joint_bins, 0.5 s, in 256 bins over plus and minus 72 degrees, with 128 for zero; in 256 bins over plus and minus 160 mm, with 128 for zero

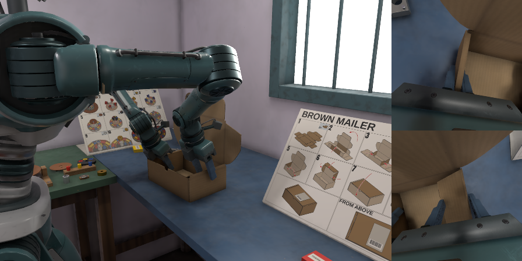R joints 89 7 -118 90 65 -56 84, 485 31 68, 35 10 -93, 21 -98 -3, 57. L joints 82 47 -124 116 29 -64 107, 442 230 28, 50 12 -86, 21 -98 -1, 9. Torso joints 441. Base. Camera 29 -802 451, 44 86 -25, 89 -46 -2

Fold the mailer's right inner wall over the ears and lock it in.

123 127 120 133 99 125 148 67 128 128 128 128 128 128 128 19 128 128 128 128
